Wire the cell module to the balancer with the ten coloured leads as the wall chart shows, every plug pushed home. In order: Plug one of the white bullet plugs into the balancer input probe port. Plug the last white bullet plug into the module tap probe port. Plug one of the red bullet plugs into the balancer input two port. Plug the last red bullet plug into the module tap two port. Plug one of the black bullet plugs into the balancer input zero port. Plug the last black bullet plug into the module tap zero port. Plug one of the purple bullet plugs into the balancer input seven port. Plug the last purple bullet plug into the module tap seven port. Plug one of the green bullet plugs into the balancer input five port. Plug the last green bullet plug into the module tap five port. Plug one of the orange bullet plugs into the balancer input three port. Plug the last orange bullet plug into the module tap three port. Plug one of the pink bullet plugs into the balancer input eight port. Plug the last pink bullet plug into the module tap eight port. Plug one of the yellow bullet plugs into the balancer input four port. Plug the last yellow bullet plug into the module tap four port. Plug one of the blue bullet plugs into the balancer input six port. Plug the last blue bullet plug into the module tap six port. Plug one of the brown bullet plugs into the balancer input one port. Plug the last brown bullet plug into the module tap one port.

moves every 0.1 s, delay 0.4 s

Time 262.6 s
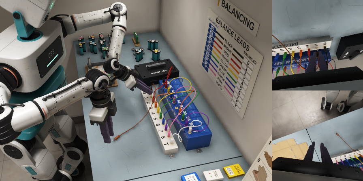C539 R476702426509600498526500597024e411638381 L521729529569570516478499597011e481647584

L500506500
hold
hold
hold
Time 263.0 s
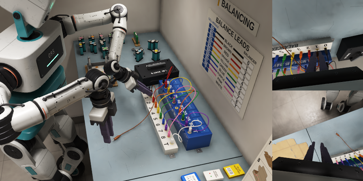C539 R476702426509600498526500597024e411638381 L521732528570570517478499597011e481649583

hold
L500505500
L499510500
L499514500
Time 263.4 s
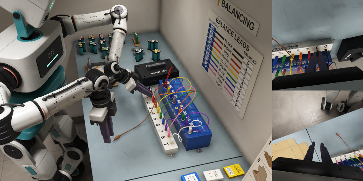C539 R476702426509600498526500597024e411638381 L521733528570570517478499597011e481650582

L499516500
hold
L499512500
L499507500e499498503
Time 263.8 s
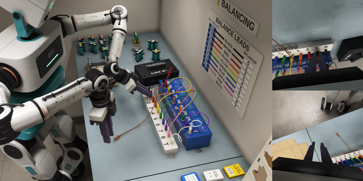C539 R475702426509600498526500597024e411638381 L521734528570569517477500597011e482651582

L500501500e499493502
L500500500
hold
hold
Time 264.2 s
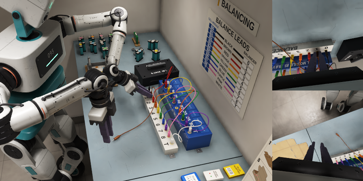C539 R475702426509600498526500597024e411638381 L521735528572568517477500597011e482652581

hold
L500500500500500500514
hold
hold
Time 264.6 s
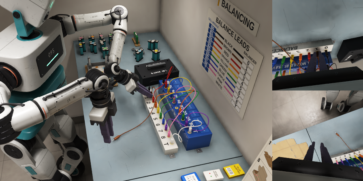C539 R476702426509600498526500597024e411637381 L521735528570570516478499597011e482650582

hold
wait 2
R500500499 L499499500
R498500491 L496496499
R495500481 L491490498
